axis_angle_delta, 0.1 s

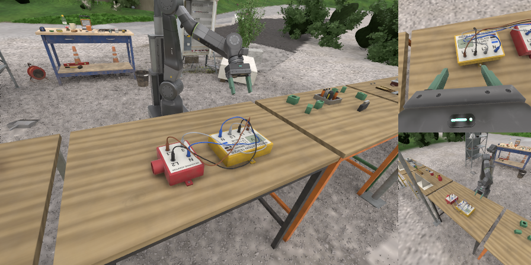R 471 199 205, 62 -4 -78, -6 -100 0, 80. Base. Camera 1113 -337 506, -74 38 -56, 42 90 6

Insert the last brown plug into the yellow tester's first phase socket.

done
